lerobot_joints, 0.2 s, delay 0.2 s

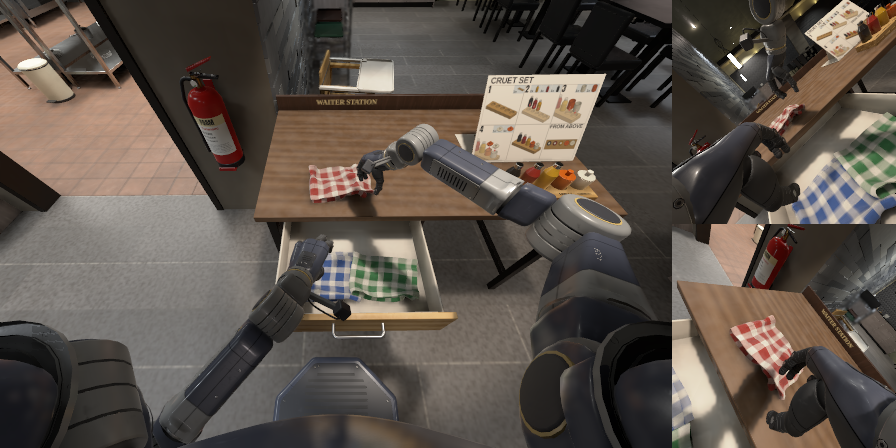R joints 31 74 -85 70 66 -52 12, 632 -103 925, 0 0 -100, 87 49 0, 54, tips 15 12 124, 24 81 125, 6 82 125, -10 40 66, -21 39 60. L joints -53 -17 10 123 -27 -55 34, 388 33 895, 36 -10 -93, -89 25 -38, 45, tips 15 -17 124, 24 -77 125, 6 -77 125, -10 -40 66, -21 -39 59. Torso joints 601. Base. Head 0 54. Camera 106 0 1452, 58 0 -81, 0 -100 0
{"right_j1.pos": 30.9, "right_j2.pos": 73.5, "right_j3.pos": -85.5, "right_j4.pos": 70.1, "right_j5.pos": 65.9, "right_j6.pos": -51.9, "right_j7.pos": 11.8, "right_grip.pos": 56, "right_thumb_x.pos": 14.8, "right_thumb_y.pos": 12.3, "right_thumb_z.pos": 124.5, "right_index_x.pos": 23.6, "right_index_y.pos": 80.9, "right_index_z.pos": 125.1, "right_middle_x.pos": 6.3, "right_middle_y.pos": 81.6, "right_middle_z.pos": 125.2, "right_ring_x.pos": -9.6, "right_ring_y.pos": 40.5, "right_ring_z.pos": 65.9, "right_little_x.pos": -20.9, "right_little_y.pos": 38.8, "right_little_z.pos": 59.7, "left_j1.pos": -53.3, "left_j2.pos": -17.2, "left_j3.pos": 10.4, "left_j4.pos": 123.5, "left_j5.pos": -27.1, "left_j6.pos": -54.8, "left_j7.pos": 34.3, "left_grip.pos": 47, "left_thumb_x.pos": 14.7, "left_thumb_y.pos": -16.8, "left_thumb_z.pos": 124.1, "left_index_x.pos": 23.8, "left_index_y.pos": -77.1, "left_index_z.pos": 125.4, "left_middle_x.pos": 5.9, "left_middle_y.pos": -77.1, "left_middle_z.pos": 125.4, "left_ring_x.pos": -10.0, "left_ring_y.pos": -40.3, "left_ring_z.pos": 66.4, "left_little_x.pos": -21.1, "left_little_y.pos": -39.4, "left_little_z.pos": 59.4, "t1.pos": 600.9, "forward.pos": 0.0, "left.pos": 0.0, "turn_left.pos": 0.0, "pan.pos": 0.0, "tilt.pos": 54.4}

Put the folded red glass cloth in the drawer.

{"right_j1.pos": 27.7, "right_j2.pos": 73.3, "right_j3.pos": -84.2, "right_j4.pos": 64.4, "right_j5.pos": 68.1, "right_j6.pos": -51.0, "right_j7.pos": 7.2, "right_grip.pos": 57, "right_thumb_x.pos": 14.8, "right_thumb_y.pos": 12.0, "right_thumb_z.pos": 124.4, "right_index_x.pos": 23.6, "right_index_y.pos": 81.1, "right_index_z.pos": 125.2, "right_middle_x.pos": 6.3, "right_middle_y.pos": 81.7, "right_middle_z.pos": 125.2, "right_ring_x.pos": -9.6, "right_ring_y.pos": 40.5, "right_ring_z.pos": 65.9, "right_little_x.pos": -20.7, "right_little_y.pos": 38.8, "right_little_z.pos": 59.7, "left_j1.pos": -48.4, "left_j2.pos": -3.2, "left_j3.pos": 22.8, "left_j4.pos": 118.6, "left_j5.pos": -7.0, "left_j6.pos": -62.1, "left_j7.pos": 9.6, "left_grip.pos": 47, "left_thumb_x.pos": 14.8, "left_thumb_y.pos": -16.5, "left_thumb_z.pos": 124.1, "left_index_x.pos": 23.8, "left_index_y.pos": -76.9, "left_index_z.pos": 125.4, "left_middle_x.pos": 5.9, "left_middle_y.pos": -77.1, "left_middle_z.pos": 125.4, "left_ring_x.pos": -10.1, "left_ring_y.pos": -40.0, "left_ring_z.pos": 66.0, "left_little_x.pos": -20.8, "left_little_y.pos": -39.4, "left_little_z.pos": 59.6, "t1.pos": 600.9, "forward.pos": -0.1, "left.pos": 0.0, "turn_left.pos": 0.0, "pan.pos": 0.0, "tilt.pos": 54.4}
